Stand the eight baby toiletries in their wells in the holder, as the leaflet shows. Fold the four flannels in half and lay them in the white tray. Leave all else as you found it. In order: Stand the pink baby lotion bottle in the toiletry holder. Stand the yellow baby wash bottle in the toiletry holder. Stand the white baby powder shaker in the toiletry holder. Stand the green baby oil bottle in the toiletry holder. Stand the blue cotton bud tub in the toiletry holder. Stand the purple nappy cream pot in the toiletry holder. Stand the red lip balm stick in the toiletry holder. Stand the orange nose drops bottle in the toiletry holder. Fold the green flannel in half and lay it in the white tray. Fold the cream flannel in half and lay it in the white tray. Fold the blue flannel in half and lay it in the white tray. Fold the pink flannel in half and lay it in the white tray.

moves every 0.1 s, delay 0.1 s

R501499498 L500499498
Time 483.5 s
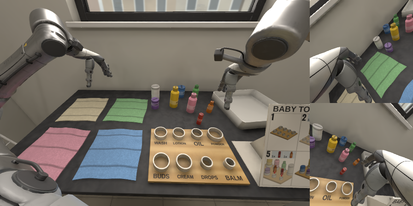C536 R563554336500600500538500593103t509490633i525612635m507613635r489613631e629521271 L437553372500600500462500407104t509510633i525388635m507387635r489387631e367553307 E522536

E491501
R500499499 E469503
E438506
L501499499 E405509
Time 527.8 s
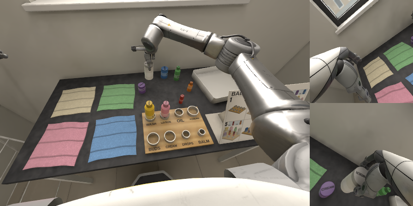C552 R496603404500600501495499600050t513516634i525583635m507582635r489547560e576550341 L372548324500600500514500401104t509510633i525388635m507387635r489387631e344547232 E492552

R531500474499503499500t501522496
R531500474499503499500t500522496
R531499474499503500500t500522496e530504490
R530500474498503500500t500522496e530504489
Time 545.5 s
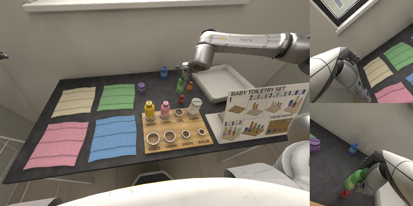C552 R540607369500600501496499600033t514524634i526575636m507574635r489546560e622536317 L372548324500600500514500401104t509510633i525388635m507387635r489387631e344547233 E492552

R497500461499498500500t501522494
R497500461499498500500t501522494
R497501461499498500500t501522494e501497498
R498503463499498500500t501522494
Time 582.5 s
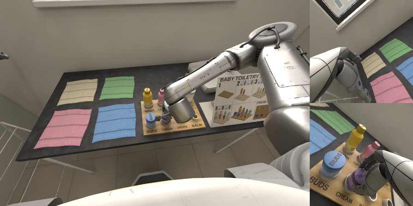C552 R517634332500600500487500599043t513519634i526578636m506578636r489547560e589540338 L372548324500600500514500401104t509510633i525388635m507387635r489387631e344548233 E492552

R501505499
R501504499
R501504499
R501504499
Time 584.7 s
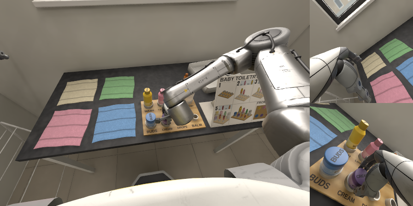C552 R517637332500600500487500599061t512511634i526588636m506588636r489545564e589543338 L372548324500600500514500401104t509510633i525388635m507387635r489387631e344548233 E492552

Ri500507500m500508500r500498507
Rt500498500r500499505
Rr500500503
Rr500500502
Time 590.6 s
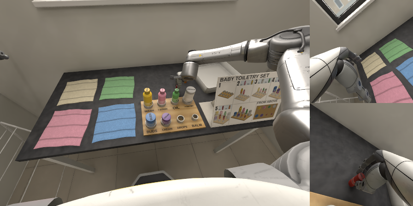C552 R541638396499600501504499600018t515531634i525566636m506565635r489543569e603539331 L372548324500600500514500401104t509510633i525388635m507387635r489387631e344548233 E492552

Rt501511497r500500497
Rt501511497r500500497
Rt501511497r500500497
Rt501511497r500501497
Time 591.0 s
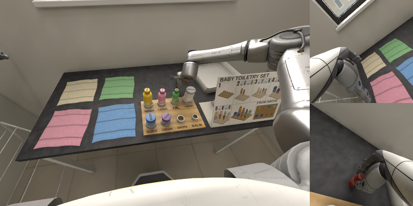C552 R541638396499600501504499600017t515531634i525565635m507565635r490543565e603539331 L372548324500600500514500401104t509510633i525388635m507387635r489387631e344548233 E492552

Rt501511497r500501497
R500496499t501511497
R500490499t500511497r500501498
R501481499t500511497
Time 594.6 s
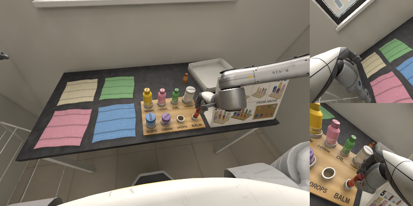C552 R561625338500600499492501600017t515532634i526565635m506565635r489547560e635525300 L372548325500600500514500401104t509510633i525388635m507387635r489387631e344548233 E492552

R500500500t499515495
R499501500t498510498i499495499m500494498
R499503500t498511498
R500504500t498511498
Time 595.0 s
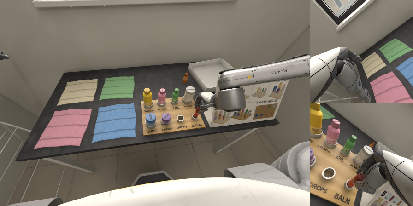C552 R561626339500600499492501600017t515531634i526565635m506564635r489547560e634526301 L372548325500600500514500401104t509510633i525388635m507387635r489387631e344548233 E492552

R501505499t498511497i499495498
R501505499t498511497
R500504499t498511497
R500504499t498511497e497500505
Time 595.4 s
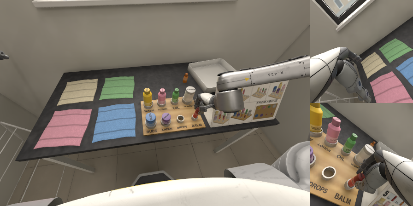C552 R561628339500600499492501600017t515531634i526565635m507564635r489547560e634528302 L372548325500600500514500401104t509510633i525388635m507387635r489387631e344548233 E492552

R501505499t498511497
R500505499t498511497
R500504499t498511497
R501504499t498511497
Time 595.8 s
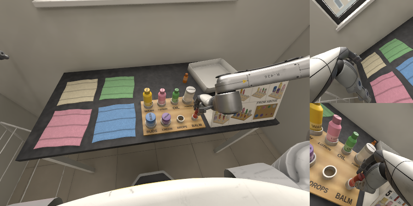C552 R561631339500600499492501600017t515531634i526565635m507564635r489547560e633528303 L372548325500600500514500401104t509510633i525388635m507387635r489387631e344548233 E492552

R501505499t498511497
R500505499t498511497
R500505499t498511497
R501504499t498511497
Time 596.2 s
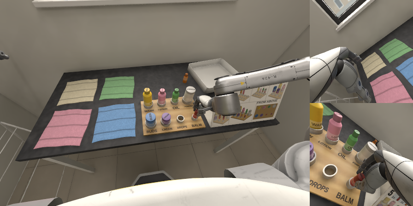C552 R560633339500600499492501600017t515531634i526565635m507564635r489547560e633530304 L372548325500600500514500401104t509510633i525388635m507387635r489387631e344548233 E492552

R501504499t498511497
R501505499t498511497
R500505499t498511497
R501499499t498513496m500494497
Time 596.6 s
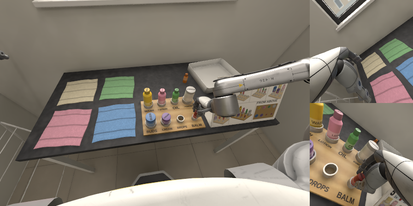C552 R561635339500600500492500600017t515531634i526564635m507564635r489547560e633532305 L372548325500600500514500401104t509510633i525388635m507387635r489387631e344548233 E492552

R501499499t498514496i499495498
Rt498514496
Rt498514496i499494498
Rt498514496
Rt498514496
Rt498512497i499495499
Rt499505499i499498499m500497499
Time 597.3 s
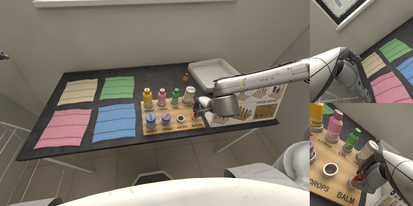C552 R561634339500600499492501600017t515531634i526565635m507564635r489547560e633531305 L372548325500600500514500401104t509510633i525388635m507387635r489387631e344548233 E492552

Rt500499500i500500499m500501500
Ri500501500
Rm500501500
Rt500500499i500501500m500501500
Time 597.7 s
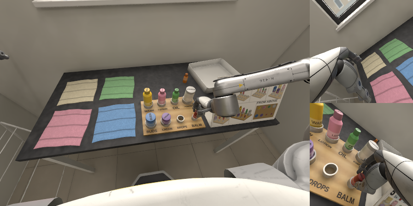C552 R561634339500600499492501600020t515529634i526566635m507566635r489547560e633531305 L372548325500600500514500401104t509510633i525388635m507387635r489387631e344548233 E492552

Rt500498500i500502500m500502500
Rt499494500i500507500m500507500r500499502
Rt499492500i500511500m500512500r500498505
Rt498491500i500512500m500513500r501497507
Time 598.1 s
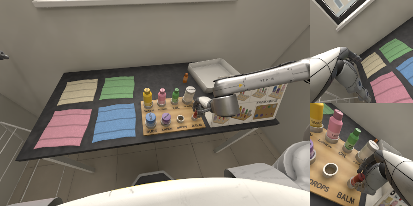C552 R561635338500600499492501600033t514524634i526573635m507573635r489545563e633531305 L372548325500600500514500401104t509510633i525388635m507387635r489387631e344548233 E492552

Rt499495500r501498507
Rt500498500r500499505
Rr500500503
Rt500501500r500500502
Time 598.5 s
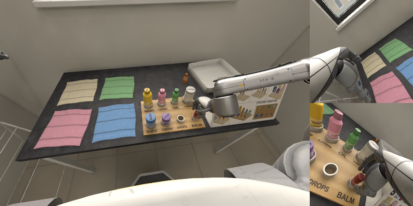C552 R561635338500600499492501600045t514520634i526581635m507582635r489543571e633531305 L372548325500600500514500401104t509510633i525388635m507387635r489387631e344548233 E492552

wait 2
R501493499
R501487499501499500500
R501479499
R500473499
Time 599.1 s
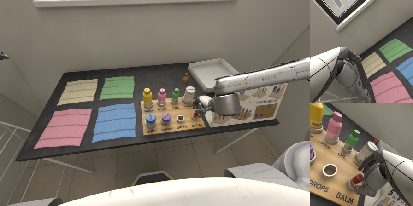C552 R561631338500600500491500600045t514520634i526581635m507582635r489543571e634528302 L372548325500600500514500401104t509510633i525388635m507387635r489387631e344548233 E492552

R498468501
R495466505500501500500
R490467511500503500500
R485471517500503500500t500499500i500501500
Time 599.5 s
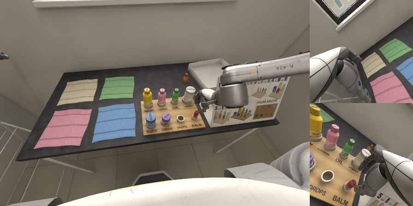C552 R559617340500600501493499600045t514520634i526581635m507582635r489543571e634521299 L372548325500600500514500401104t509510633i525388635m507387635r489387631e344548233 E492552

R485478523500503500500e485489516
R487484528500503500500i500501500m500501500
R490490532500503500500
R493496535500503500500t500499500i500501500m500502500
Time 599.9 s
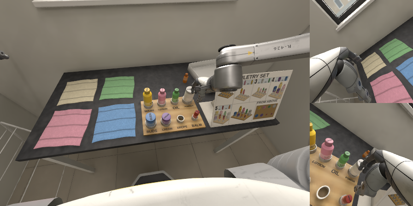C552 R553608353500600500498500600046t513519634i526582635m507582635r489543571e628517306 L372548325500600500514500401104t509510633i525388635m507387635r489387631e344547233 E492552

R495499537500503500500m500501500
R495500537501503500500t500498500i500502500m500501500
R494500537501503500500
R494499537501503500500m500501500e483502518
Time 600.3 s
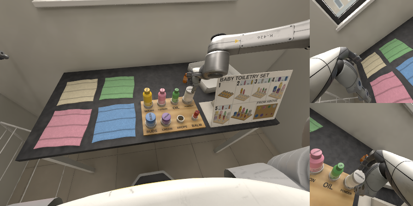C552 R550608368501600500502500600049t513518634i526583635m507584635r489543571e622519313 L372548324500600500514500401104t509510633i525388635m507387635r489387631e344547233 E492552

R495499538501503500500t500499500m500501500e483501517
R495499538501503500500t500499500i500502500m500502500e482504517
R495500537501502501500t500499500e481506517
R497501536501502501500e482507516
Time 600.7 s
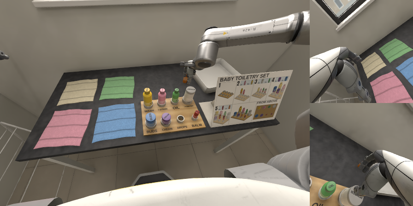C552 R547608385501600499506501600052t513517634i526585635m507585635r489543571e614520321 L372548324500600500514500401104t509510633i525388635m507387635r489387631e344548233 E492552

R503504535501502500500e485510514
R509508534501502500500
R513511532
R517513532502501500500
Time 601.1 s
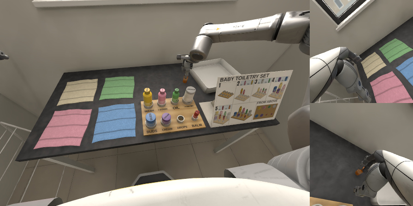C552 R550611402500600499509501600053t513517634i526586635m507586635r489543571e609525325 L372548324500600500514500401104t509510633i525388635m507387635r489387631e344548232 E492552

R518514531502501500500
R518515531501501500500
R517515531501501500500
R517515530501502500500
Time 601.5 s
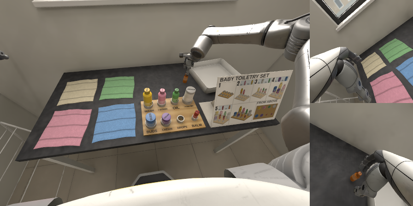C552 R557618416500600499511501599053t513517634i526586635m507586635r489543571e605532329 L372548324500600500514500401104t509510633i525388635m507387635r489387631e344548232 E492552

R514518525
R511523519
R507531510
R503535502
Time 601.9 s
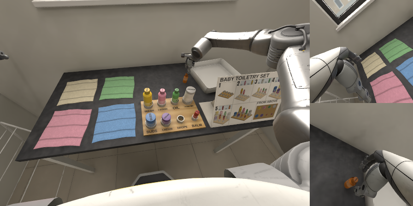C552 R561628425500600499512501599053t513517634i526586635m507586635r489543571e601542332 L372548324500600500514500401104t509510633i525388635m507387635r489387631e344548232 E492552

R502533499
R502527498
R501519498
R501511498
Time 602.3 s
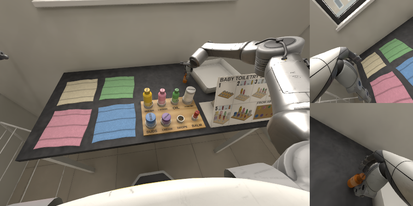C552 R561639425500600500512500599053t513517634i526586635m507586635r489543571e598549333 L372548324500600500514500401104t509510633i525388635m507387635r489387631e344548232 E492552

R500505498
hold
hold
R501499499
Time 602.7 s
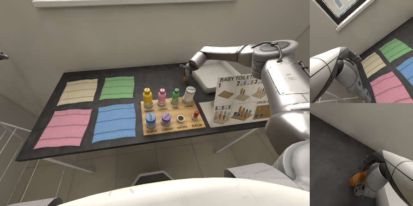C552 R561641425500600500512500599053t513517634i526586635m507586635r489543571e598550334 L372548324500600500514500401104t509510633i525388635m507387635r489387631e344548232 E492552

Rt500502500i500499500m500498500
Rt501505500i500495500m500495500
Rm500495500
Rt501504500i500495500m500495500
Rt501503500i500496500m500495500
Rt500503500i500496500m500495500
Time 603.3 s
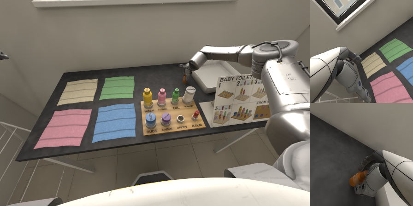C552 R561641425500600500512500599040t514522634i526579635m507579635r489543571e598550334 L372548324500600500514500401104t509510633i525388635m507387635r489387631e344548232 E492552

Rt500503500i500496500m500495500
Rt500503500i500496500m500495500
Rt500503500i500497500m500495500
Rt500503500i500496500m500495500
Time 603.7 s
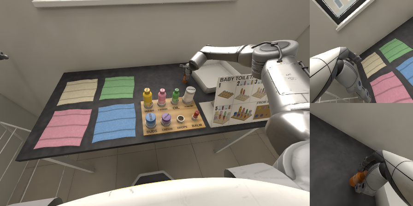C552 R561641425500600500512500599032t514525634i526575635m507573635r489543571e598550334 L372548324500600500514500401104t509510633i525388635m507387635r489387631e344548232 E492552

Rt501503500m500495500
Rt501504501i500497501m500499500
Rt500499500i500497500
Ri500495500
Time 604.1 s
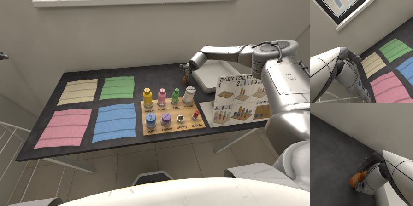C552 R561641425500600500512500599027t515527635i526571636m507571636r489543571e598550334 L372548324500600500514500401104t509510633i525388635m507387635r489387631e344548232 E492552

Ri500494500
Rt500502500i499500500
Rt501509499i499499499m500497499r500500499
Rt501513497i499498498m500495498r500500497
